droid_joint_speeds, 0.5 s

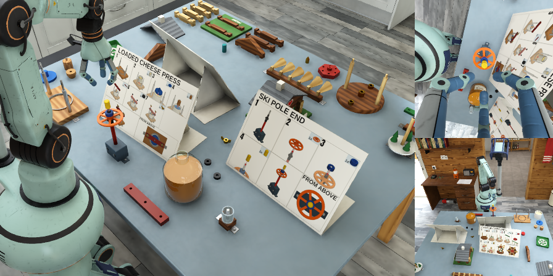R joints -26 -14 125 -4 62 39, 263 123 348, 0 -1 -100, 98 -19 0, 39, tips 0 -28 147, 24 14 147, -24 14 147. Torso joints 286. Base. Camera -299 -893 1169, 51 50 -70, 70 -72 0

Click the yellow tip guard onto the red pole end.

done
